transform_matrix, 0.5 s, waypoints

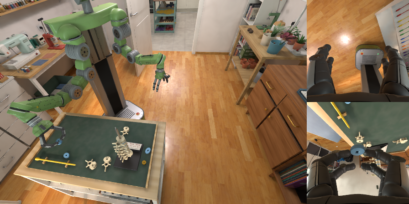R 389 -618 194, 63 10 -77, -15 99 0, 28, tips 18 -23 131, 18 22 131, -18 14 130, -18 -14 130. L 469 195 94, 0 0 -100, 0 -100 0, 126, tips 18 74 147, 18 -74 147, -18 -74 147, -18 74 147. Base. Camera 1051 -551 877, -47 51 -72, 77 63 -6
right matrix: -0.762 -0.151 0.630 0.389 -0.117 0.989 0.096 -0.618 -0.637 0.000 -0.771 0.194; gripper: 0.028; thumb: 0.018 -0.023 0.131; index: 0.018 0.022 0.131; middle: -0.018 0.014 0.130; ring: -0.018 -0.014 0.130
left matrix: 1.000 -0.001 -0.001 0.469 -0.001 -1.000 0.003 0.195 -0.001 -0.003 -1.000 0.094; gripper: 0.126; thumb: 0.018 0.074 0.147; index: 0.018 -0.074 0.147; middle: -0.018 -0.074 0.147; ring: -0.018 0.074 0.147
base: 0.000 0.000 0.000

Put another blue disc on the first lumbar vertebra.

right matrix: -0.742 -0.260 0.618 0.493 -0.197 0.965 0.171 -0.545 -0.641 0.005 -0.767 0.283; gripper: 0.013; thumb: 0.018 -0.019 0.129; index: 0.018 0.018 0.130; ring: -0.018 -0.013 0.130
left matrix: 1.000 -0.001 -0.001 0.469 -0.001 -1.000 0.000 0.195 -0.001 0.000 -1.000 0.094
